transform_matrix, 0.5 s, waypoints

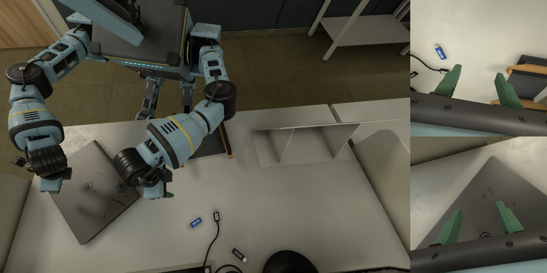R 684 -178 99, 13 -43 -89, -96 -29 0, 60. L 634 223 148, -9 25 -96, -95 -30 2, 60. Base. Camera 771 355 774, -47 -6 -88, -17 98 2
right matrix: 0.257 -0.958 0.129 0.684 -0.854 -0.287 -0.435 -0.178 0.453 0.002 -0.891 0.099; gripper: 0.060
left matrix: 0.284 -0.954 -0.094 0.634 -0.921 -0.299 0.252 0.223 -0.268 0.015 -0.963 0.148; gripper: 0.060
base: 0.000 0.000 0.000

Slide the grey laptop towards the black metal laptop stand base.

right matrix: 0.257 -0.958 0.128 0.683 -0.853 -0.287 -0.436 -0.177 0.455 0.003 -0.891 0.099
left matrix: 0.284 -0.954 -0.093 0.634 -0.921 -0.299 0.250 0.223 -0.266 0.014 -0.964 0.148
base: 0.008 -0.043 -0.117
